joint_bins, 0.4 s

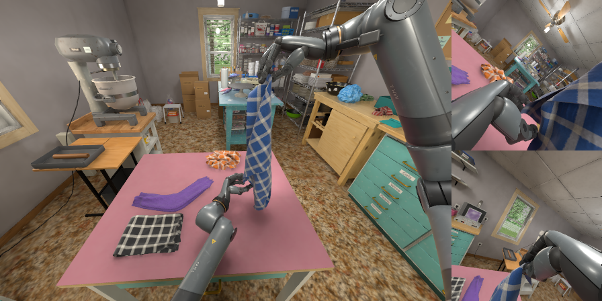R joints 67 58 -12 95 115 -73 -6, 565 -103 659, 6 58 -81, 38 74 56, 0, tips 14 42 123, 24 51 125, 6 55 126, -13 47 121. L joints 2 -4 -32 99 -3 -16 89, 590 -87 255, 36 -93 -7, -93 -36 2, 36, tips 17 -20 123, 26 -73 125, 6 -73 124, -15 -73 121. Torso joints 640. Base. Head 0 34. Camera 139 0 729, 82 0 -57, 0 -100 0

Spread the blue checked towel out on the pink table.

128 128 128 128 128 128 128 0 128 128 128 128 128 128 128 128 128 128 128 128 128 128 128 128 128 128 128 96 128 128 128 128 128 128 128 128 128 128 128 128 128 128 128 128 128 128
